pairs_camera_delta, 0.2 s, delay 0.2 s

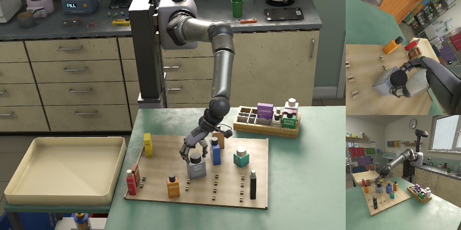R 79 145 1563, 9 82 57, -96 22 -17, 46, tips 12 10 105, 20 69 106, 6 69 106, -8 34 55. Base. Camera 1102, -8 -82 -57

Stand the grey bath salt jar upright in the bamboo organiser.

position x=+0 y=+0 z=+0 grip=-12 thumb thumb_x=+0 thumb_y=+6 thumb_z=+0 index index_x=+0 index_y=-6 index_z=+0 middle middle_x=+0 middle_y=-7 middle_z=+0 ring ring_x=+0 ring_y=+0 ring_z=+0 | base forward=+0 left=+0 turn_left=+0.0
